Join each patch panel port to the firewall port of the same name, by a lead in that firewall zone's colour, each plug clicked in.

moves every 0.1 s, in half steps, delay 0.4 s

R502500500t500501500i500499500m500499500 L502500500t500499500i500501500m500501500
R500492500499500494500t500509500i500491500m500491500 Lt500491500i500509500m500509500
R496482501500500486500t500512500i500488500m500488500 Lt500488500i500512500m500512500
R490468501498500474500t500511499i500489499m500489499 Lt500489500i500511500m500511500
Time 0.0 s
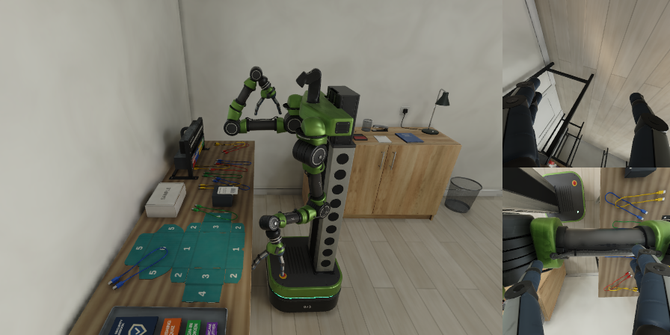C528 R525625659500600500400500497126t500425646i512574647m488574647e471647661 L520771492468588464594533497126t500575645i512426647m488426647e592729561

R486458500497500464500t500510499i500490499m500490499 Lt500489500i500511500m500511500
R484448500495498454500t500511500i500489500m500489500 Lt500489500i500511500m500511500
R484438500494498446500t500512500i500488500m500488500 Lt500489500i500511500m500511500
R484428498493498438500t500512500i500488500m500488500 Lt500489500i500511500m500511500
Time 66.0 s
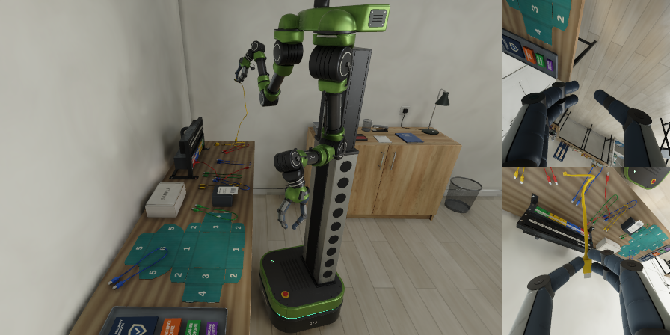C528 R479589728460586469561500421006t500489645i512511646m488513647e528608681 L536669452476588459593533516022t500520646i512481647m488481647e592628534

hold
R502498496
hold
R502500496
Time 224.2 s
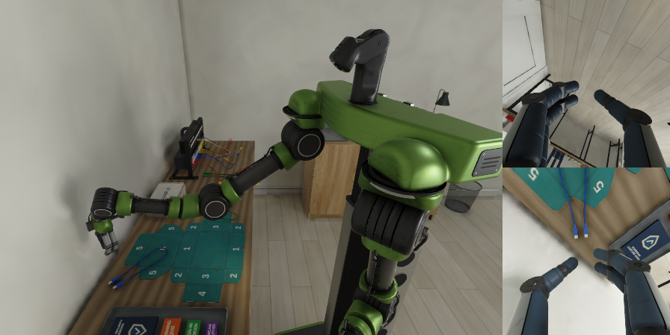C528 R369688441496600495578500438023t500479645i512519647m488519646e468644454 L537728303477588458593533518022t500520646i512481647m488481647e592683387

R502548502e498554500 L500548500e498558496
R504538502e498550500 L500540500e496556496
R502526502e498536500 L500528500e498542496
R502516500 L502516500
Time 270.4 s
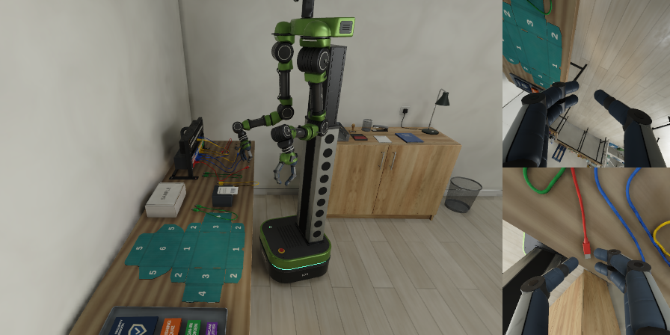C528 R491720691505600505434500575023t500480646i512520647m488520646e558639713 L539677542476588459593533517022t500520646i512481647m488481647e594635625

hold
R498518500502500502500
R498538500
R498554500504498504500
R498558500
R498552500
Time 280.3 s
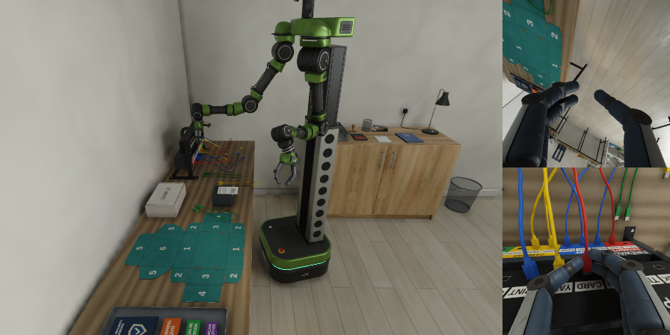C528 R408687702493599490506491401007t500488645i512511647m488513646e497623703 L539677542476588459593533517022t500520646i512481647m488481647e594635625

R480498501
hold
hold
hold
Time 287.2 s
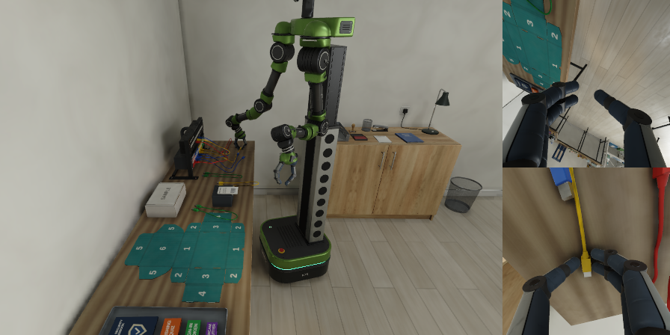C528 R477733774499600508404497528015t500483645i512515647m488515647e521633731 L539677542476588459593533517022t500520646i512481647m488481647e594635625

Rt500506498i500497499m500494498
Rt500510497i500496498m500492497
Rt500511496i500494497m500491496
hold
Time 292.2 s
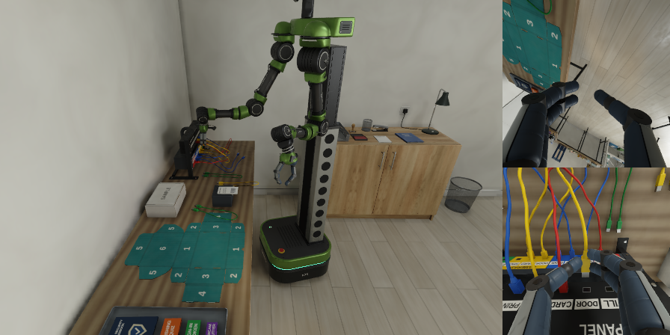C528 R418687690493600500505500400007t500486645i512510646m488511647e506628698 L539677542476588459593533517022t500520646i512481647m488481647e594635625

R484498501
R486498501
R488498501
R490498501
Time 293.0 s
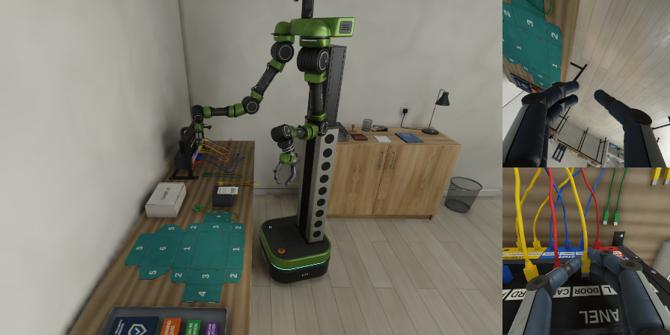C528 R411687690495600493509494401007t500486645i512510646m488511647e499624698 L539677542476588459593533517022t500520646i512481647m488481647e594635625

R490498499
R490498499
R492498501
hold
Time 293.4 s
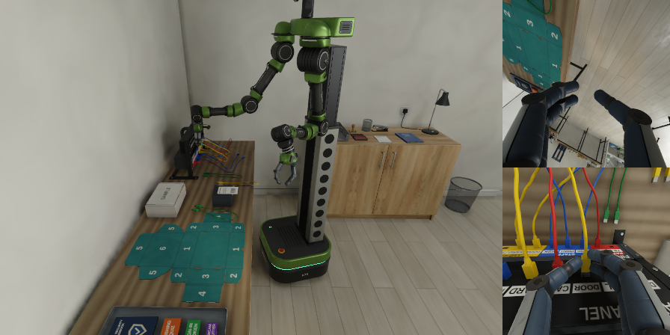C528 R409687690495600493509494401007t500486645i512510646m488511647e497622698 L539677542476588459593533517022t500520646i512481647m488481647e594635625

hold
hold
R492500499500500506500t500513495i500491497m500488496
R490500501499500512500i500490496m500488495
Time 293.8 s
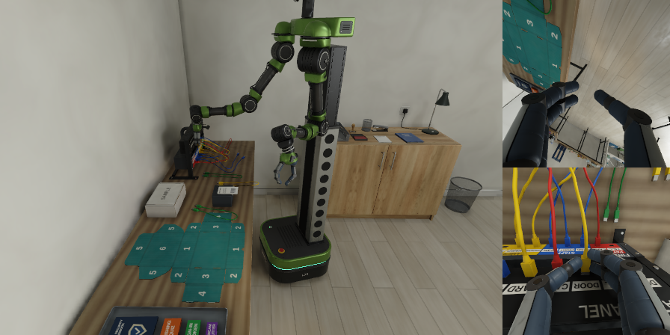C528 R408687690495600493509494401007t500486645i512510646m488511647e495621698 L539677542476588459593533517022t500520646i512481647m488481647e594635625

R488500501
R484500501
R480500501
R478500500
R478500500
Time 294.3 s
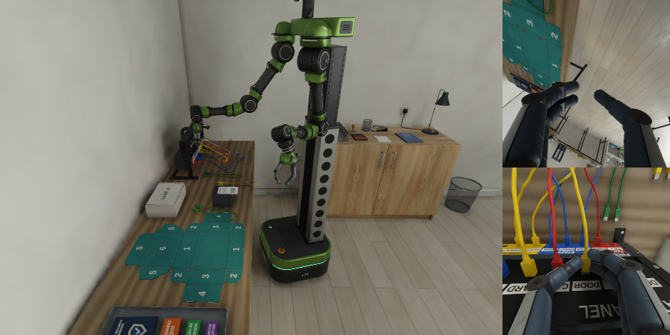C528 R408687690493600493509494401007t500487645i512510646m488511647e496622698 L539677542476588459593533517022t500520646i512481647m488481647e594635625

R478500500
hold
hold
R480500501
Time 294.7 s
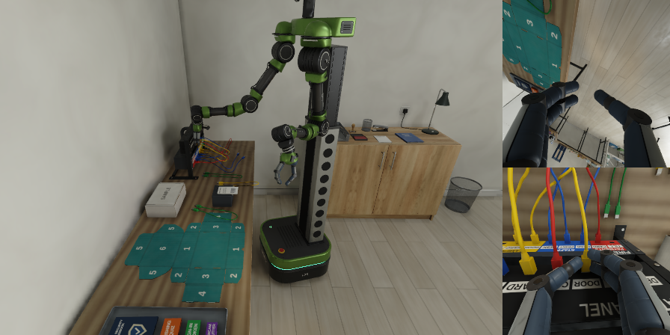C528 R407687691491599493510494401007t500487645i512510646m488511647e496622698 L540677542476588459593533517022t500520646i512481647m488481647e594635625

hold
hold
R490500499
R500500500
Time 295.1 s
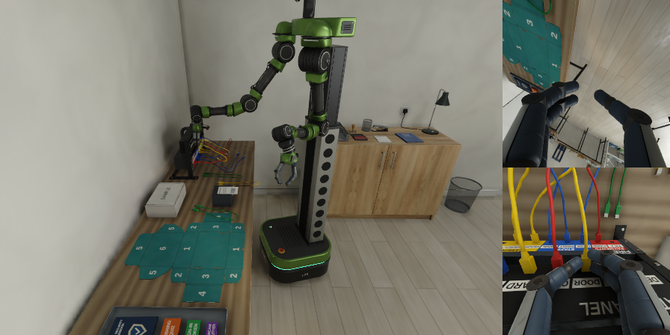C528 R407687691492599493510494401007t500487645i512510646m488511647e495621698 L540677542476588459593533517022t500520646i512481647m488481647e594635625

R502500500t500508497i500495498m500493497
Rt500500499i500503500m500501499
Rt500494500i500509500m500507499
Rt500493500i500509500m500508499
Rt500494501i500508501m500508500
Rt500497501i500503501
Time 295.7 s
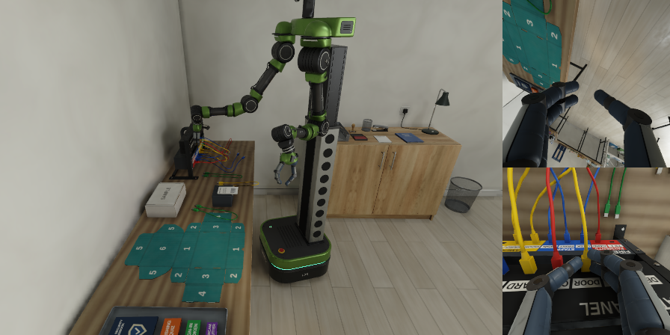C528 R407687691491599493510494401007t500486645i512510646m488511647e497622698 L539677542476588459593533517022t500520646i512481647m488481647e594635625

Rt500499500m500505500
Rt500501500m500503501
Rm500500501
R502500500m500498501
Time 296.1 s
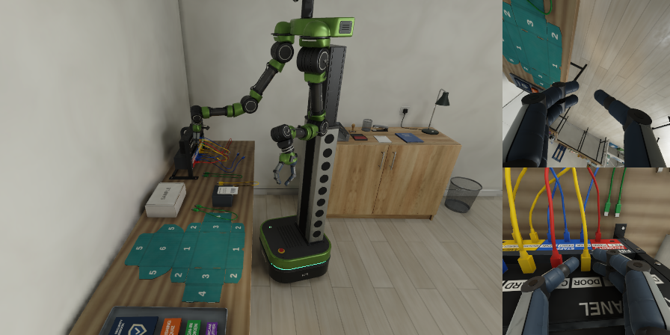C528 R406687690490599493510494401021t500480645i512519646m488518646e497623698 L539677542476588459593533517022t500520646i512481647m488481647e594635625

Rm500497500
hold
hold
R512478503500502502500t500506500i500494500m500494500
R522458504498506504500
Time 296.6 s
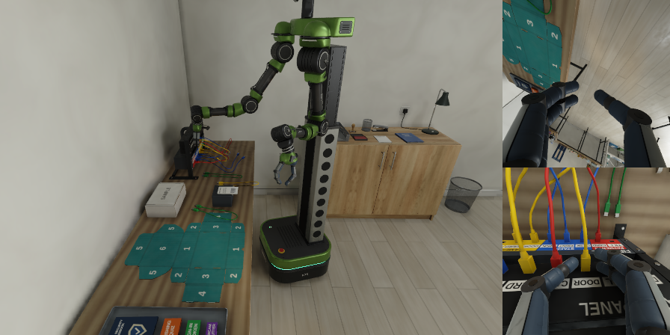C528 R407687690490599493510494401023t500480646i512520647m488521647e497623698 L539677542476588459593533517022t500520646i512481647m488481647e594635625

R536444506493518512500t500506500i500494500m500494500
R543444511487532519500t500503499i500497499m500497499
R547458523480546527500t500507497i500494498m500494498
R546474535476554530500t500501500i500498500m500498500
R541490547476558532500t500499501
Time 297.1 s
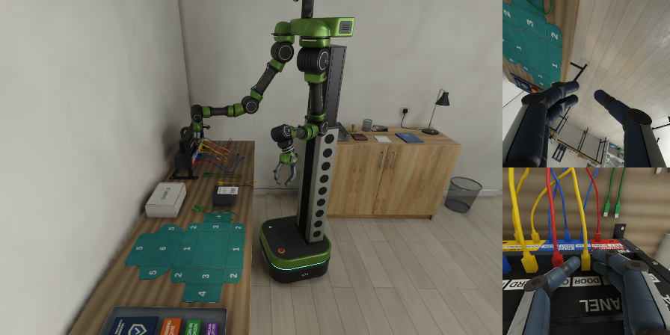C528 R408685691489599493509494401015t500484646i512516647m488516647e499624699 L539677542476588459593533517022t500520646i512481647m488481647e594635625

R538500555476560532500
R534506558476560532500
R532508560476562530500
R532508562478562531500
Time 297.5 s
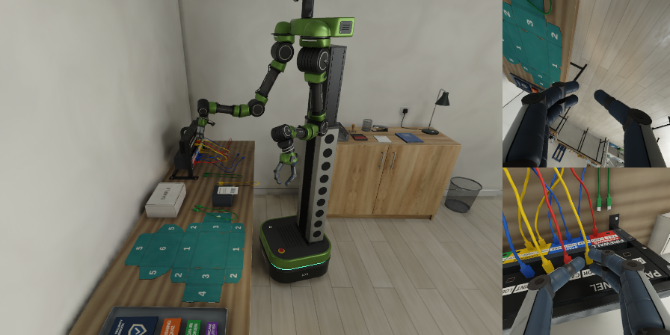C528 R414678693475596488489485402004t500490644i512511646m488511646e510630702 L539677542476588459593533517022t500520646i512481647m488481647e594635625

R532508562478562531500
R532510560478562529500
R532510560478564529500
R530510560478564529500
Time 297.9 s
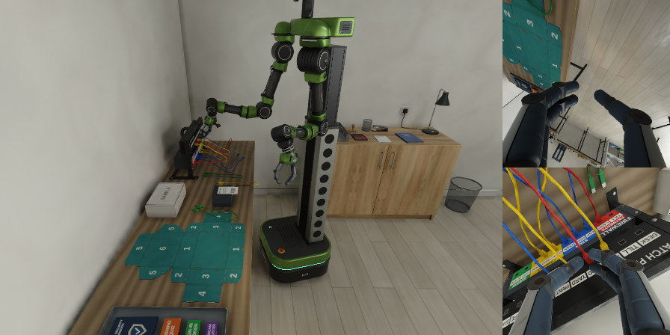C528 R419678702454588487462468413007t500487646i512512647m488512647e522635707 L539677542476588459593533517022t500520646i512481647m488481647e594635625

R530508560478564529500
R530508560478564527500
R530510558476564526500
R530510558476564524500
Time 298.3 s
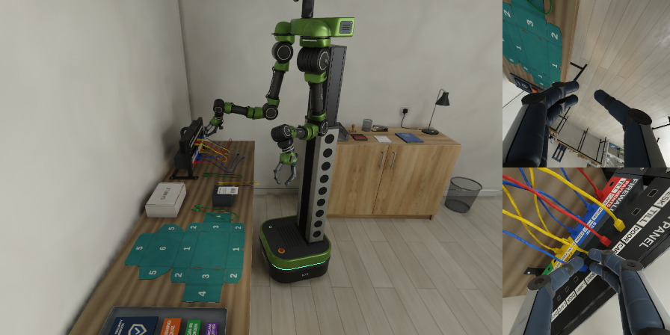C528 R423679712437578496442450435007t500487646i512512647m488512647e533638710 L539677542476588459593533517022t500520646i512481647m488481647e594635625

R528510558478566525500
R528508558478566525500
R528508556478566525500
R528508556476566522500
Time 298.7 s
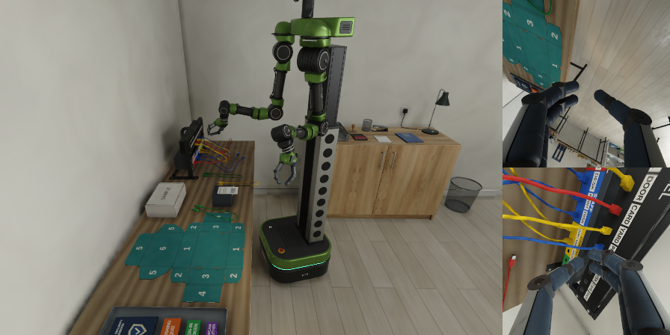C528 R427681722427568511433435465007t500487646i512512647m488512647e542639711 L539677542476588459593533517022t500520646i512481647m488481647e594635625

R526508556476566522500
R526508556476566522500
R526508558477566520500
R526508558477566520500
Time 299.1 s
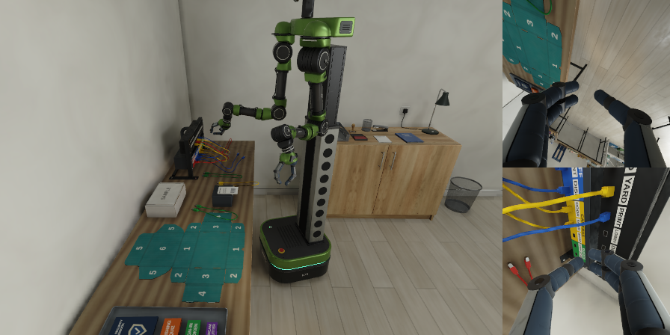C528 R431682731426560530436423498007t500487646i512512647m488512647e547639712 L539677542476588459593533517022t500520646i512481647m488481647e594635625

R524508558477566520500
R524508556477564520500
R524506556475564520500
R524506558475566520500
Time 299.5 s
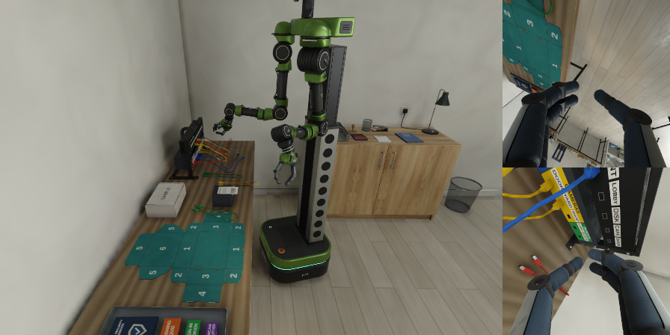C528 R435684741434557548451418529007t500487646i512512647m488512647e549639711 L539677542476588459593533517022t500520646i512481647m488481647e594635625

R524506558475566520500
R524506558475566518500
R524506558473564518500
R524504558473564518500
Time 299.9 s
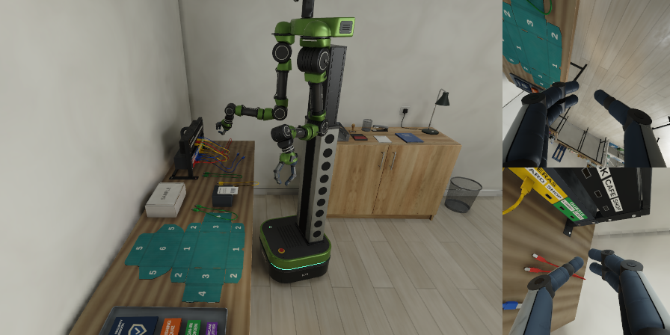C528 R439685750447558562475419554007t500487646i512512647m488512647e549639711 L539677542476588459593533517022t500520646i512481647m488481647e594635625

R524504558473564518500
R522504558473564518500
R524506560473564518500
R524506560471564518500
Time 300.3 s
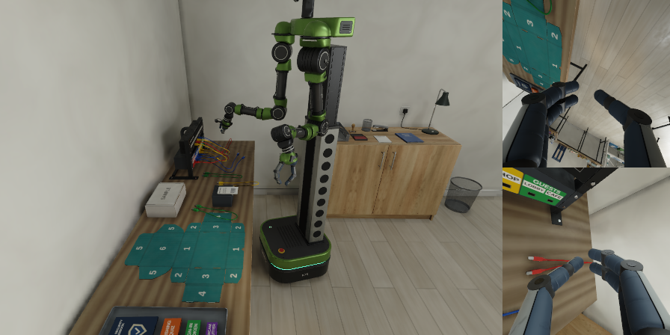C528 R443686760466563570506427568007t500487646i512512647m488512647e547639712 L539677542476588459593533517022t500520646i512481647m488481647e594635625

R524504560471564518500
R524504560469564518500
R524504562469564518500
R524504562469564518500
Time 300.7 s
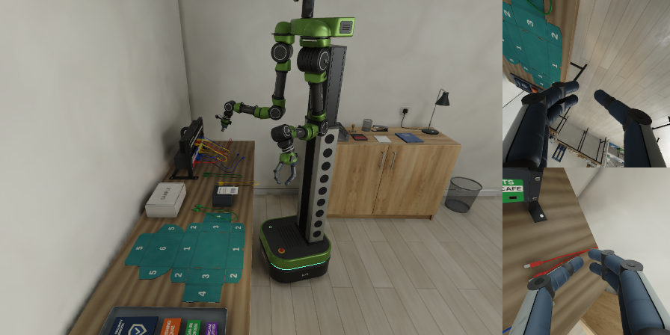C528 R447687769484571569538440571007t500487646i512512647m488512647e544639713 L539677542476588459593533517022t500520646i512481647m488481647e594635625

R524504562469564518500
R526504562469562520500
R526504562469562520500
R526504562467560520500
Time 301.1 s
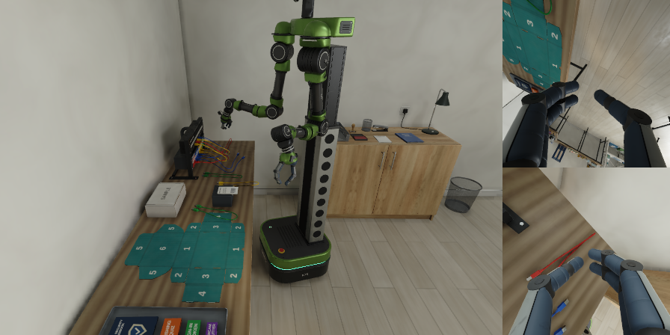C528 R451689778499581558567457561007t500487646i512512647m488512647e539639716 L539677542476588459593533517022t500520646i512481647m488481647e594635625

R528504560467560520500
R528504562467560520500
R528506560467560520500
R526504558467556520500
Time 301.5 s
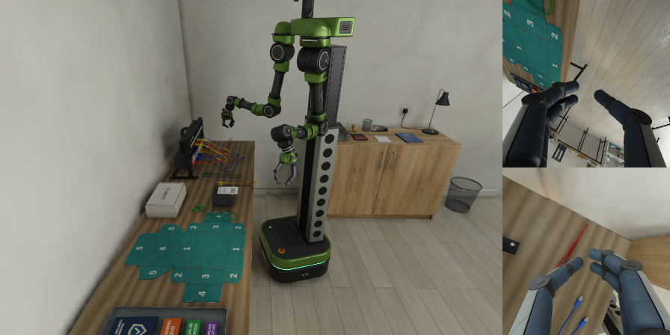C528 R455690788508591542588474539007t500487646i512512647m488512647e536638721 L539677542476588459593533517022t500520646i512481647m488481647e594635625

R524504552469550518500
R521502546473542516500
R517502537479536513500
R512500525487524509500
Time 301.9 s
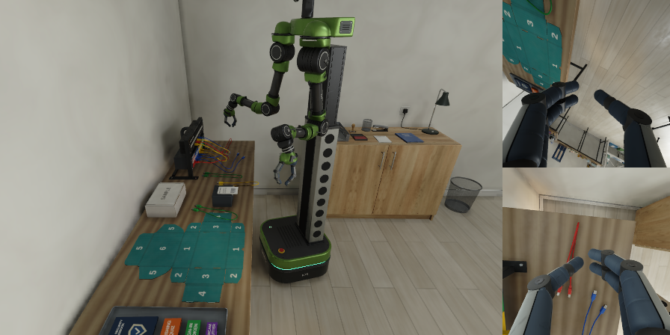C528 R459691797508597521599489511007t500487646i512512647m488512647e533636727 L539677542476588459593533517022t500520646i512481647m488481647e594635625

hold
hold
hold
R502498498500500500500
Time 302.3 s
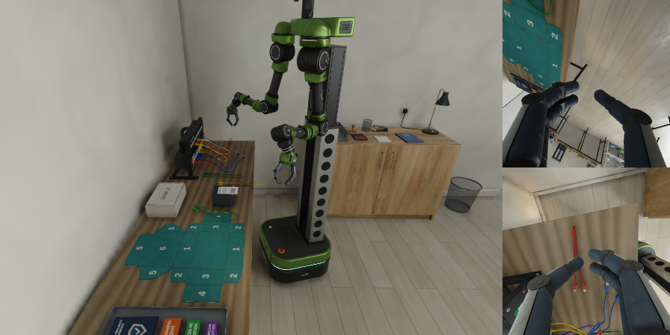C528 R462692805502600503599498487007t500487646i512512647m488512647e532635733 L539677542476588459593533517022t500520646i512481647m488481647e594635625

hold
R502504498 L502504498
R502516498e500518500 L502518498e500518500
R502532498e500534500 L502534498e500534500
R502542498e500548500 L502544500e500548500
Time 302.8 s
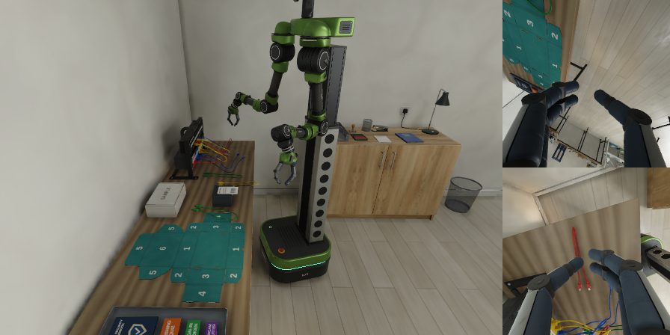C528 R462692806500600500598500481007t500487646i512512647m488512647e532635734 L539677542476588459593533517022t500520646i512481647m488481647e594635625

R502538498e500544500 L502540500e500544500
R502524500 L502526500
hold
hold
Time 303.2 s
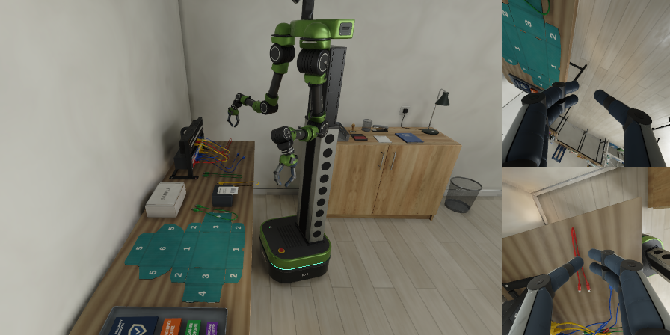C528 R462696806500600500598500481007t500487646i512512647m488512647e532637734 L539680542476588459593533517022t500520646i512481647m488481647e594637625

hold
hold
R502518496
R502538496
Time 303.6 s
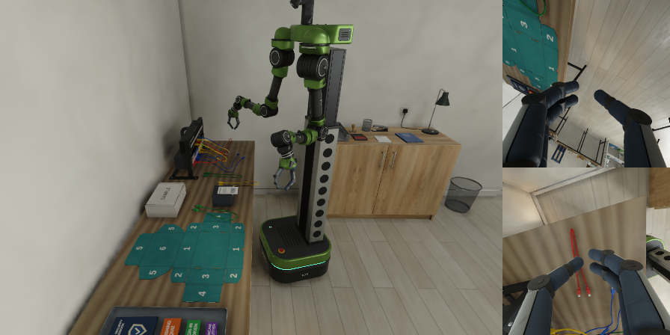C528 R462700806500600500598500481007t500487646i512512647m488512647e532642734 L539684542476588458593533517022t500520646i512481647m488481647e594642625

R502560494 L502500498
R502568496500500502500
R502564498
R502554498
R502534498
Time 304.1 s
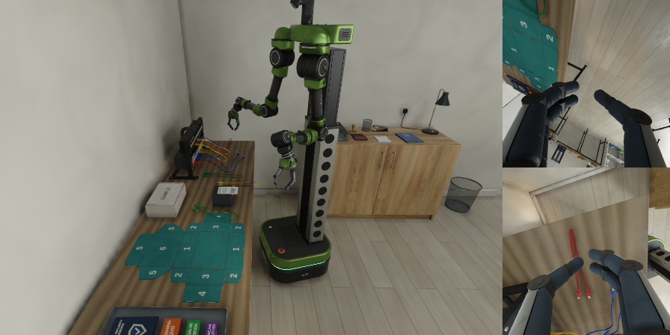C528 R463703806500600500598500481007t500487646i512512647m488512647e532642734 L539684542476588459593533517022t500520646i512481647m488481647e594642625

R502518498
R502504498500500500500
hold
hold
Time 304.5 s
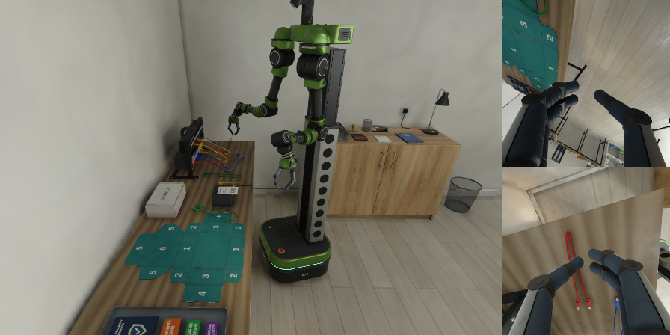C528 R463714806500600500598500481007t500487646i512512647m488512647e531642735 L539684542476588459593533517022t500520646i512481647m488481647e594642625

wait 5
R502498498
hold
hold
R502520498
R502542498
R502566498
R498574500
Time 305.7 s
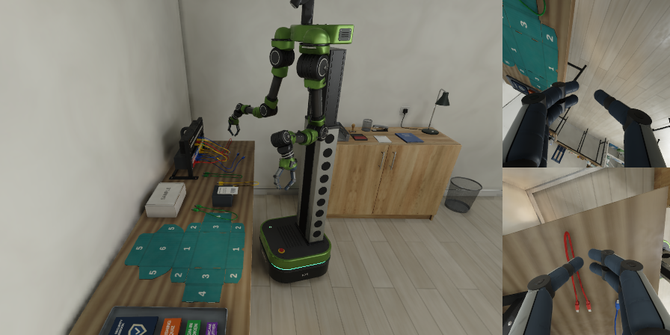C528 R463715806500600500598500481007t500487646i512512647m488512647e531642735 L539684542476588458593533517022t500520646i512481647m488481647e594642625

R478564498
R456548499
R434526499
R428508499
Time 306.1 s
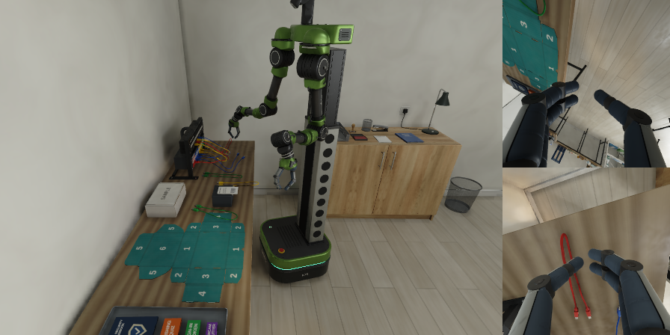C528 R463722805500600500598500481007t500487646i512512647m488512647e530641736 L539684542476588459593533517022t500520646i512481647m488481647e594642625

R446484500
R472464498
R496444498
R508430499
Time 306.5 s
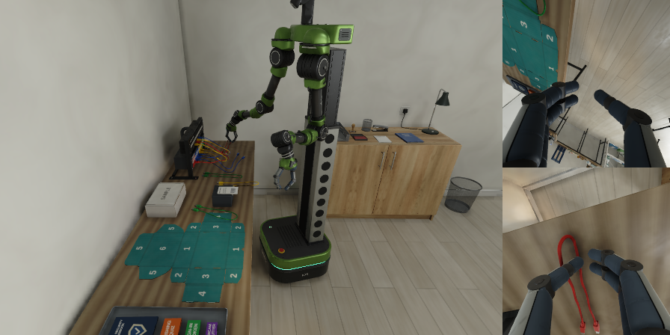C528 R456730806500600500598500481007t500487646i512512647m488512647e524638742 L539684542476588458593533517022t500520646i512481647m488481647e594642625

R510428499
R510436499
R506458498
hold
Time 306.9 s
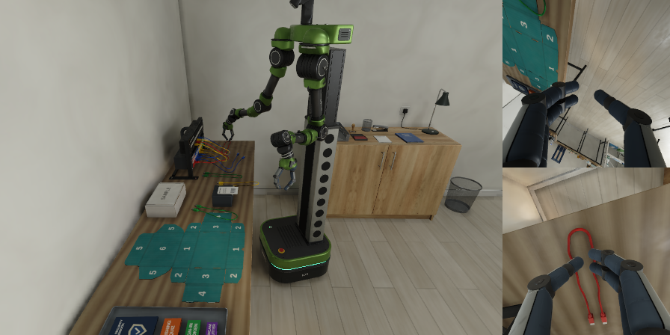C528 R450725806500600500598500481007t500487646i512512647m488512647e521636743 L539684542476588458593533517022t500520646i512481647m488481647e594642625

hold
R502496500
hold
hold
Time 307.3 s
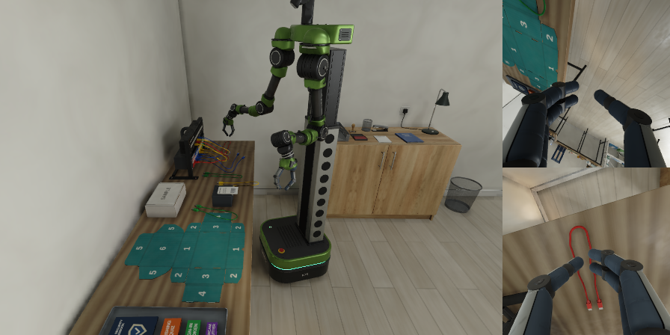C528 R451715806500600500598500481007t500487646i512512647m488512647e524639740 L539684542476588458593533517022t500520646i512481647m488481647e594642625

R502476496498498500500t500492500i500508500m500508500
R501456488496494502500
R497440462494490502500t500494500m500506500
R495440433492486501500
R490454409492484501500i500501500
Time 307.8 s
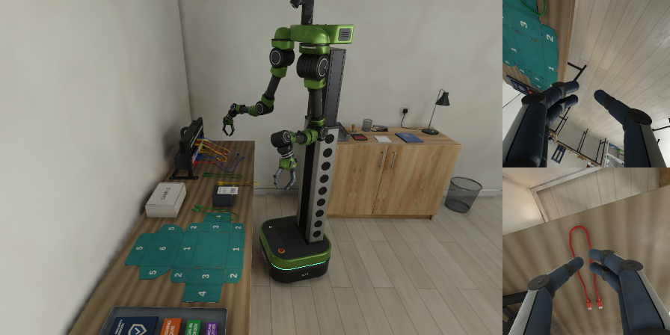C528 R451715806500600500598500481008t500487646i512512647m488512647e524639740 L539684542476588458593533517022t500520646i512481647m488481647e594642625

R489470397492486501500
R489484401494488502500
R492490413494490500500
R496494442
